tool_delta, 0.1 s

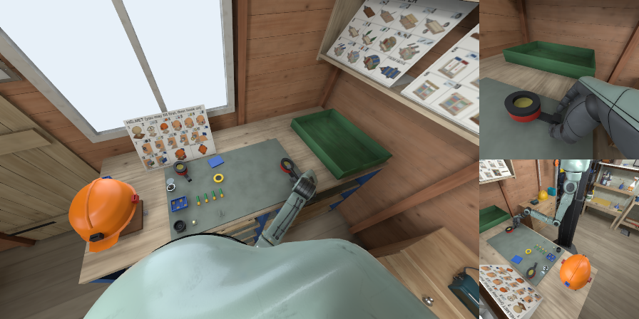R 308 743 460, -20 87 46, 92 0 39, 19, tips 19 29 149, 20 82 150, 8 53 90, -13 48 80. Base. Head -36 52. Camera 780, 0 78 62, 100 0 0

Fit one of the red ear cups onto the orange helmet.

R497500505500500500499t500500500i500500500m500500500r500500500 B500500500 E501500
